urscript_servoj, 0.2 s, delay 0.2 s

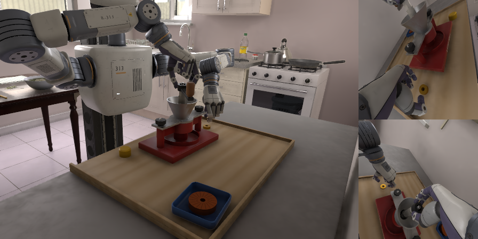R joints 119 39 -88 114 98 -67 40, 460 -28 1046, -2 5 -100, 74 67 2, 21, tips 15 30 123, 23 64 125, 5 67 125, -10 43 56, -22 42 51. L joints 103 66 -99 135 76 -56 34, 426 158 874, 0 0 -100, -76 65 0, 27, tips 17 -18 107, 16 -76 108, 6 -44 74, -10 -40 66, -21 -39 60. Torso joints 544. Base. Camera 1004 -589 1210, -66 67 -34, 70 71 3
servoj([2.0714, 0.6770, -1.5276, 1.9867, 1.7110, -1.1695, 0.6904]) # right
rq_move(199) # right
set_thumb([0.015, 0.030, 0.123]) # right
set_index([0.023, 0.064, 0.125]) # right
set_middle([0.005, 0.067, 0.125]) # right
set_ring([-0.010, 0.043, 0.056]) # right
set_little([-0.022, 0.042, 0.051]) # right
servoj([1.8047, 1.1570, -1.7364, 2.3642, 1.3242, -0.9789, 0.6021]) # left
rq_move(183) # left
set_thumb([0.017, -0.018, 0.107]) # left
set_index([0.016, -0.076, 0.108]) # left
set_middle([0.006, -0.044, 0.074]) # left
set_ring([-0.010, -0.040, 0.066]) # left
set_little([-0.021, -0.039, 0.060]) # left
set_torso([0.544])
set_base([0.000, 0.000, 0.0000])

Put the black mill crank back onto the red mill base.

servoj([2.0703, 0.6777, -1.5273, 1.9940, 1.7060, -1.1684, 0.6966]) # right
rq_move(239) # right
set_thumb([0.017, 0.053, 0.115]) # right
set_index([0.022, 0.054, 0.122]) # right
set_middle([0.006, 0.054, 0.120]) # right
set_ring([-0.011, 0.042, 0.056]) # right
set_little([-0.021, 0.041, 0.051]) # right
servoj([1.8026, 1.1595, -1.7374, 2.3641, 1.3230, -0.9770, 0.5996]) # left
rq_move(202) # left
set_thumb([0.016, -0.021, 0.106]) # left
set_index([0.017, -0.072, 0.107]) # left
set_middle([0.006, -0.044, 0.073]) # left
set_ring([-0.010, -0.041, 0.066]) # left
set_base([0.000, 0.000, -0.0001])
